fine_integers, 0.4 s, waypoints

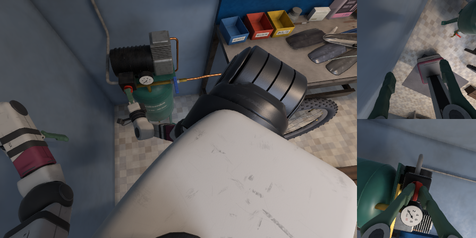R 529 -263 805, 87 -49 -3, 2 -2 100, 9. L 536 94 887, -6 3 -100, 0 -100 -3, 100. Camera 113 -81 1436, 22 -31 -92, -81 -59 0
52936,-26325,80522,14400,8338,8237,938,53624,9353,88677,-31078,-42,1007,10000

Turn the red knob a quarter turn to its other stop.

52886,-26378,80643,14397,8300,8353,4947,53600,9329,88750,-31077,-13,940,10000
